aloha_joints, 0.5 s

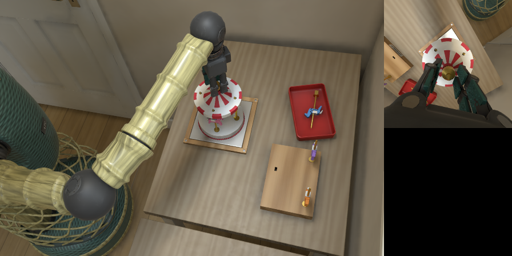R joints 116 28 82 78 113 99 -144, 824 -83 221, -1 1 -100, -25 97 1, 37. Torso joints 471. Camera 817 -785 1177, -7 51 -86, 98 -11 -15
[2.029, 0.480, 1.430, 1.365, 1.966, 1.723, -2.507, 0.33, 0.471]

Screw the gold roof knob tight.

[2.028, 0.481, 1.432, 1.365, 1.967, 1.724, -2.524, 0.00, 0.471]
